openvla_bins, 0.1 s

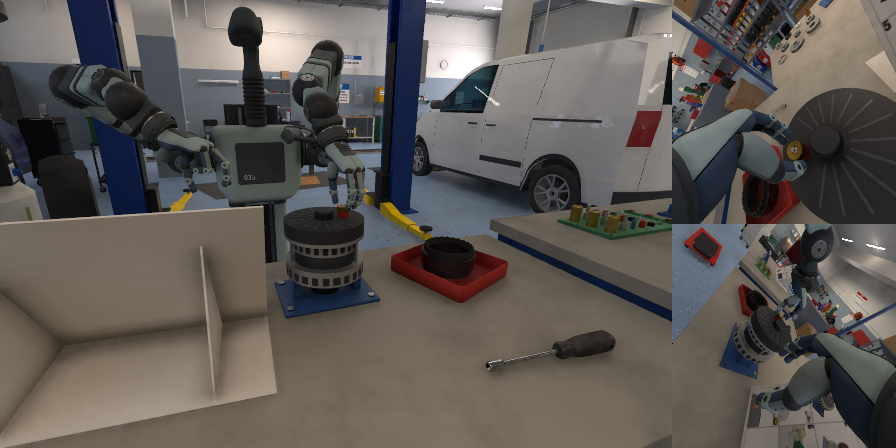R -250 -79 664, 21 93 29, 97 -17 -17, 57, tips 12 5 104, 20 74 105, 6 74 105, -8 34 55. L 14 -47 685, -2 95 32, -63 -26 73, 36, tips 13 -15 104, 20 -63 105, 5 -63 105, -8 -33 56. Base. Camera 384, 1 -95 -33

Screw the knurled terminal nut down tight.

128 128 128 128 128 128 181 128 128 128 128 128 128 128 128 128 128 128 128 128 132 129 128 128 128 113 128 128 128 128 128 128 128 128 128 128 128 128 128 128 128
